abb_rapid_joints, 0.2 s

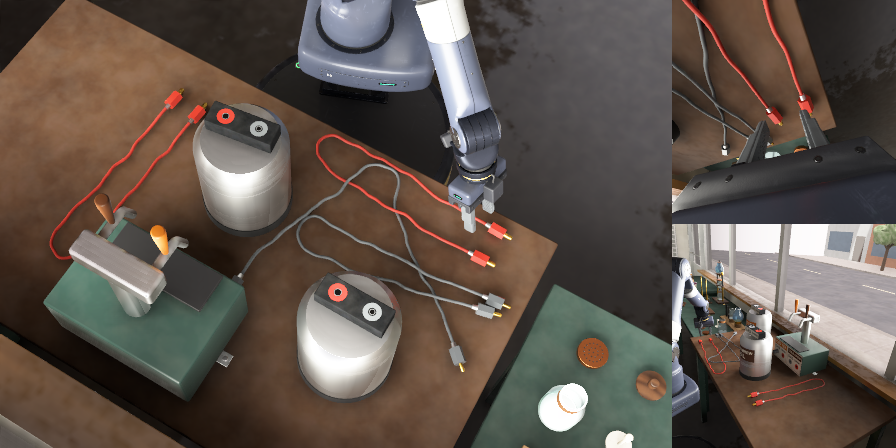R joints -33 37 91 5 33 -28, 483 291 84, 23 21 -95, -83 55 -8, 46. Torso joints 425. Camera 1224 89 1590, -41 -3 -91, -15 99 3
MoveAbsJ [-33.2,37.4,90.9,5.3,33.5,-28.1], vmax, fine, tool0;
g_MoveTo 46.3;
Set_torso [425.3];

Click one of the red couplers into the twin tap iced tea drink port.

MoveAbsJ [-34.5,38.4,90.5,19.1,31.3,-42.8], vmax, fine, tool0;
